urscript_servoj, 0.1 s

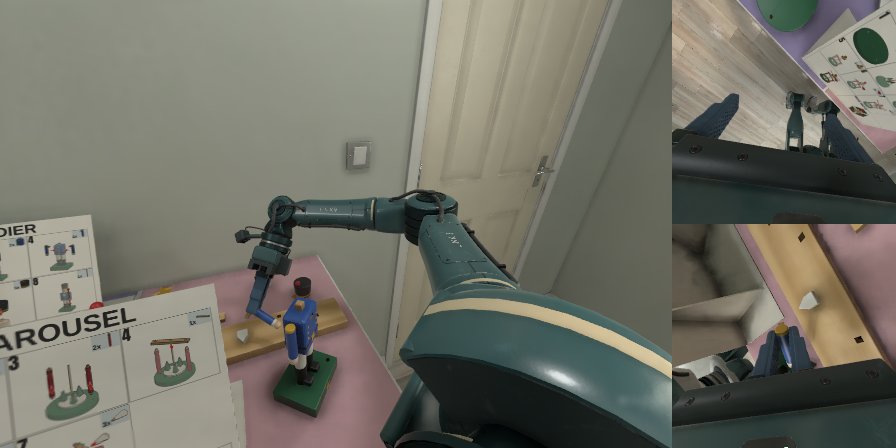R joints 93 63 -99 84 -49 80 -19, 467 -282 109, -14 61 -78, 51 -63 -59, 15. L joints -23 139 39 87 -46 97 -154, 429 307 357, 0 0 -100, 0 -100 0, 110. Torso joints 324. Base. Head -52 25. Camera 86 -72 483, 56 -71 -42, -78 -62 0
servoj([1.6251, 1.0958, -1.7294, 1.4595, -0.8507, 1.4016, -0.3242]) # right
rq_move(221) # right
servoj([-0.3937, 2.4208, 0.6815, 1.5151, -0.8043, 1.6953, -2.6867]) # left
rq_move(0) # left
set_torso([0.324])
set_base([0.000, 0.000, 0.0000])
set_head([-0.9018, 0.4342])

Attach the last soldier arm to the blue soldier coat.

servoj([1.5884, 1.1546, -1.6896, 1.4658, -0.7921, 1.4315, -0.5140]) # right
rq_move(254) # right
